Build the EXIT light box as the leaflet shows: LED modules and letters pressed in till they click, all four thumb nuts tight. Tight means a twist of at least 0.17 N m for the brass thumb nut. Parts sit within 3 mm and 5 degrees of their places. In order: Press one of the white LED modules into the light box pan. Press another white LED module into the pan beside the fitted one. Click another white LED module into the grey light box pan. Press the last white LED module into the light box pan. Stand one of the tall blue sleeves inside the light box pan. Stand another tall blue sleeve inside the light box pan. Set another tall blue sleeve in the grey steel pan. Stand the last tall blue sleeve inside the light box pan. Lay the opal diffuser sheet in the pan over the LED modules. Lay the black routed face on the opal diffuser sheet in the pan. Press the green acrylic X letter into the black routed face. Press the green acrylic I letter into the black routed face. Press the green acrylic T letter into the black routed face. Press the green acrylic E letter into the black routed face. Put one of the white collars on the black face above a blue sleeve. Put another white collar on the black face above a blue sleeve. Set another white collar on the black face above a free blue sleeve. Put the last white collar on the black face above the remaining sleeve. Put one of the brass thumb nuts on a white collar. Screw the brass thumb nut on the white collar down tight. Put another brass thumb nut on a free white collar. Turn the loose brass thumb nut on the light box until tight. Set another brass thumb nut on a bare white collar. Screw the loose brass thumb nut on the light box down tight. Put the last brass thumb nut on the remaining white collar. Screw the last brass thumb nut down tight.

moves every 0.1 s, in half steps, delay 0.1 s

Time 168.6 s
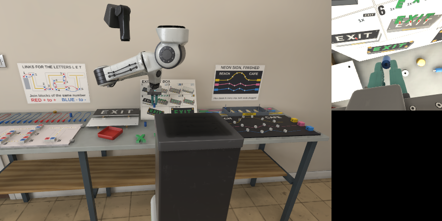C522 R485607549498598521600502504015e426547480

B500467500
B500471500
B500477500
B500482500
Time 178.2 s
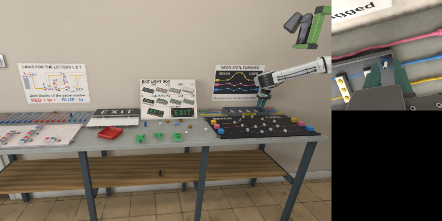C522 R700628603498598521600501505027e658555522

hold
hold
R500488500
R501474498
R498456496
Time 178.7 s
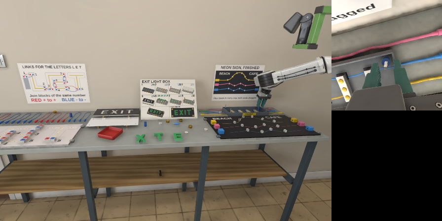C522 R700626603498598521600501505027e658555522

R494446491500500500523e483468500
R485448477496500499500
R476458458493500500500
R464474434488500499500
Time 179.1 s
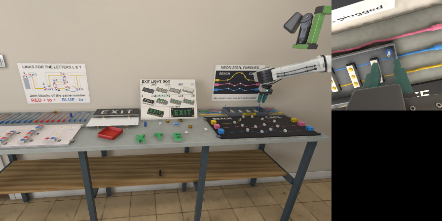C522 R698616599498598519600501505027e654549521

R453490419486500499500
R449498411484500498500e461494432
R448500408484500498500e462488430
R450500412484500498500
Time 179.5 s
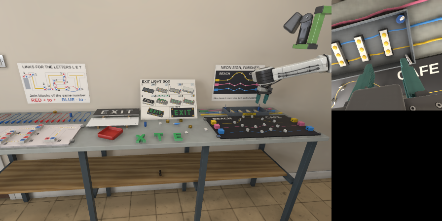C522 R690613584498599511600501504050e646547509

R455500423487500498500
R467502444490500497500
R480502463493500500500
R491500481
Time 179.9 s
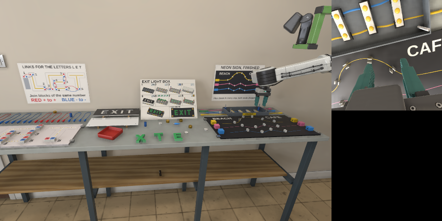C522 R680613568500600501600500504050e640546496

hold
hold
hold
hold
B500502500
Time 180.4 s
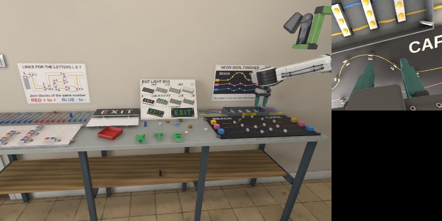C522 R679613566500600500600500504050e640546494

B500504500
B500506500
B500509500
B500511500
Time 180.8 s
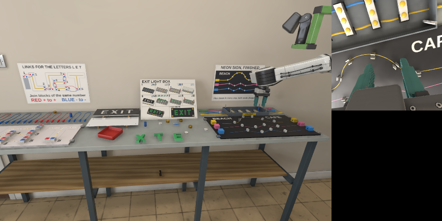C522 R678613566500600500600500504050e638546494

B500513500
B500515500
B500517500
R500500500 B500519500
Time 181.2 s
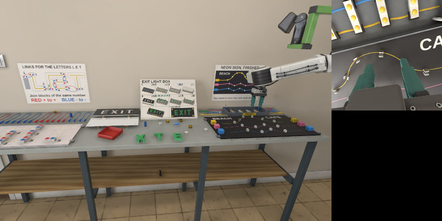C522 R671613565500600500600500504050e632545493

B500522500
B500524500
B500525500
B500527500
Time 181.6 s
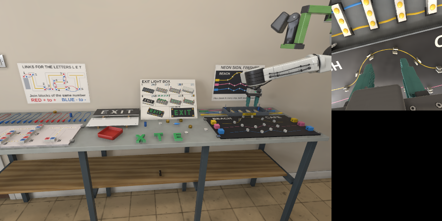C522 R661614564500600500600500504050e623546492

B500530500
B500532500
B500533500
B500535500
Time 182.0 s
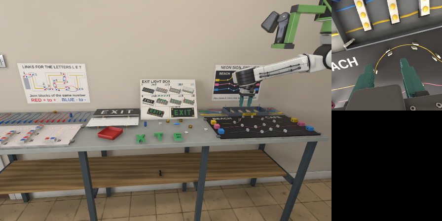C522 R647614563500600500600500504050e610546491

B500537500
B500539500
B500540499
B500542499
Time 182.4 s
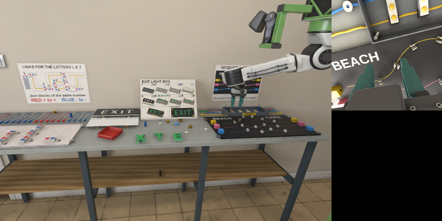C522 R630614561500600500600500504050e593546489

B500544500
B500545500
B500546500
B500547500
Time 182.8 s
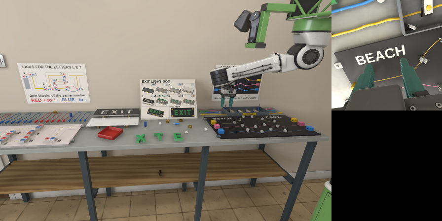C522 R611614559500600500600500504050e574546487

B500549500
B500550500
B500551500
B500552500
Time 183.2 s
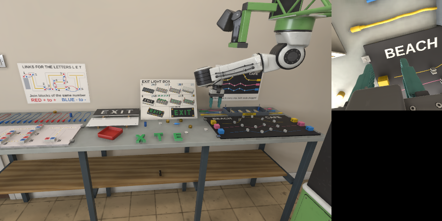C522 R589614557500600500600500504050e552546485

B501553500
B501554500
B500555500
B500556500
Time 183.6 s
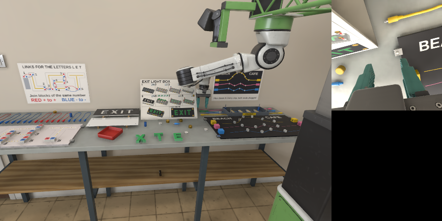C522 R565614554500600500600500504050e529546483

B500556500
B500557500
B500558500
B500558500
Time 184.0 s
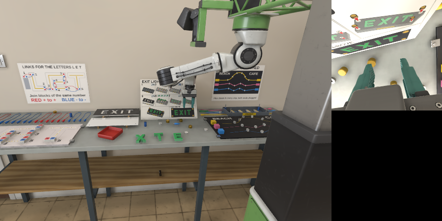C522 R540613551500600500600500504050e503546480

B500558500
B500558500
B500558500
B500559500
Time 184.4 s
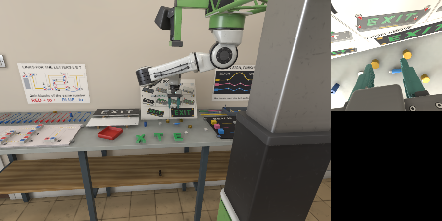C522 R514614549500600500600500504050e477546477

B500559500
B500558500
B500558500
B500558500
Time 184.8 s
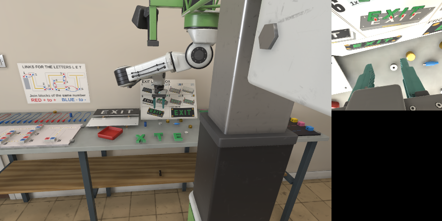C522 R491614546500600500600500504050e451546474

B500558500
B500558499
B500557499
B500556500
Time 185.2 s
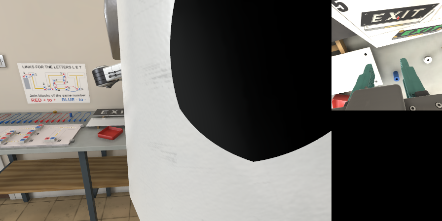C522 R462614543500600500600500504050e425546472

B500555500
B500555500
B500554500
B500553500
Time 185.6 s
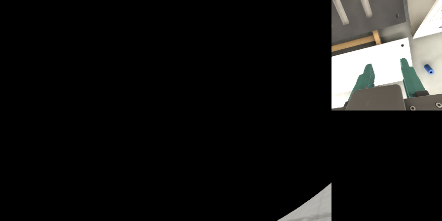C522 R437614541500600500600500504050e400546469

B500552500
B500551500
B500550500
B500549500
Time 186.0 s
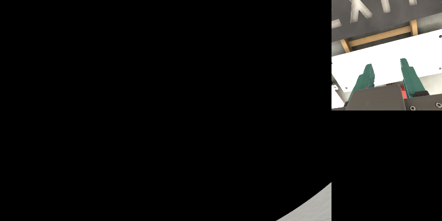C522 R414614538500600500600500504050e377546467

B500548500
B500546500
B500545500
B501543500
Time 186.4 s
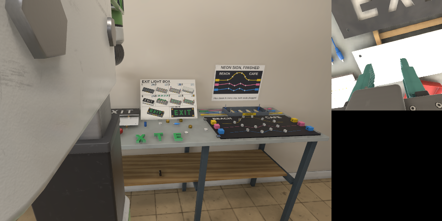C522 R393614536500600500600500504050e356546464

B501542500
B500540500
B500538500
B500537500
